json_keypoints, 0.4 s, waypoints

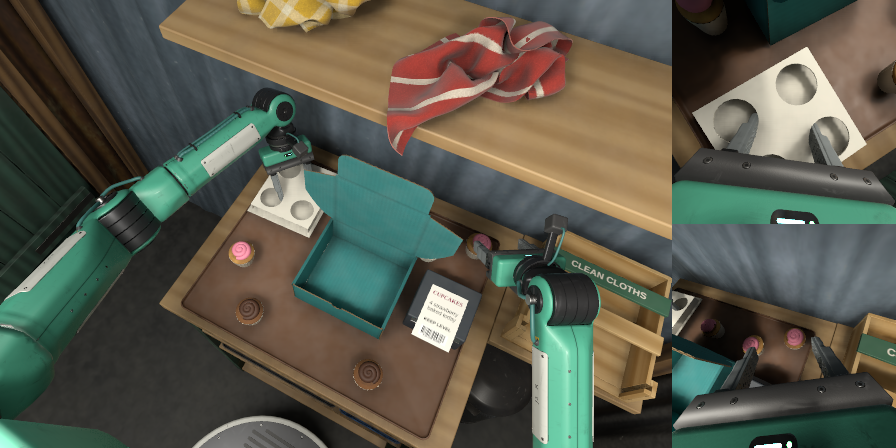R 720 -203 180, 60 39 -70, 54 -84 0, 74. L 703 252 42, -26 -35 -90, -80 60 0, 65. Base. Camera 266 -96 901, 42 22 -88, 50 -87 1
{"right": {"points": [647.4, -249.4, 263.5, 694.0, -163.3, 179.7, 745.1, -242.2, 179.7]}, "left": {"points": [733.5, 293.3, 149.8, 668.8, 277.0, 41.4, 736.9, 226.1, 41.7]}, "base": [0.0, 0.0, 0.000]}

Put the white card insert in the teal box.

{"right": {"points": [646.5, -248.3, 264.3, 693.1, -162.3, 180.4, 744.2, -241.2, 180.6]}, "left": {"points": [633.5, 313.7, 221.5, 583.7, 270.0, 113.3, 664.6, 254.6, 113.6]}, "base": [0.1, -0.2, -0.001]}
